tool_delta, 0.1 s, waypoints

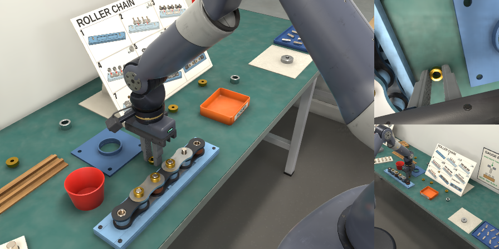R -81 577 629, 1 100 -1, -81 1 59, 20. Base. Camera 593, 0 61 80, 100 0 0

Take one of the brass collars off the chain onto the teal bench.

R500500501500500500491 B500500500
